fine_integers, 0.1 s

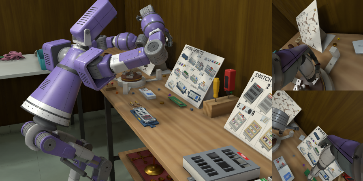R 497 -225 309, 0 0 -100, 100 0 0, 96, tips 15 -12 123, 21 106 124, 4 106 125, -13 107 122. L 624 43 108, 0 0 -100, -71 -70 0, 0, tips 18 -35 107, 19 -54 108, 6 -44 63, -10 -42 56. Base. Camera -796 -1535 696, 61 72 -34, 76 -65 -3
49693,-22547,30933,22221,22203,-6,9600,1494,-1204,12306,2111,10565,12424,395,10633,12532,-1254,10669,12163,62367,4306,10762,28964,-12146,20,0,1757,-3536,10663,1906,-5432,10762,643,-4442,6331,-985,-4226,5602,0,0,0

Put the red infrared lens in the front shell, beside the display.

49652,-22583,30940,22223,22200,6,9600,1492,-1200,12307,2112,10562,12425,393,10631,12533,-1256,10666,12164,62338,4290,10779,28972,-12144,19,0,1839,-4221,10313,2005,-4853,10456,644,-4448,6329,-983,-4230,5595,-1980,-2619,168
